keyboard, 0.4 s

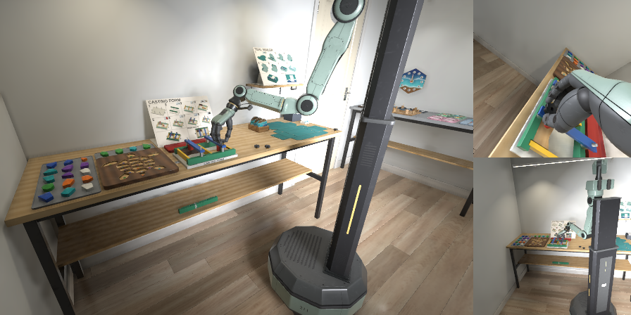R -69 378 1117, -2 100 -2, -80 -3 -60, 24, tips 20 33 148, 31 75 150, 8 77 149, -14 51 67. Base. Camera 488, 1 39 92, 100 -1 0

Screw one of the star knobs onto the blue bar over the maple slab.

> f3 e20 x15
